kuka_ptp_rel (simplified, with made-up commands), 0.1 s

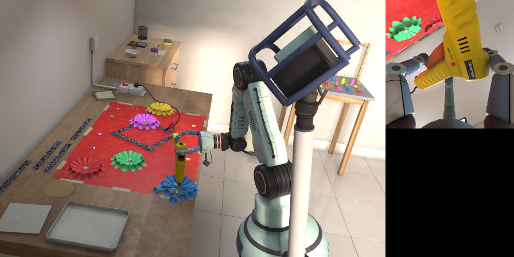R joints 65 26 139 -77 -90 -16, 337 -243 939, 97 21 -13, 1 49 87, 79, tips 0 -54 146, 62 34 148, -16 8 146. Torso joints 158. Base. Camera 218 1137 1722, 4 -89 -45, -99 -11 13

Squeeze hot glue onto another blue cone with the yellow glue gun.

PTP_REL {A1 -0.07, A2 0.09, A3 -0.12, A4 0.06, A5 0.04, A6 0.05}
GRIP(63.5)
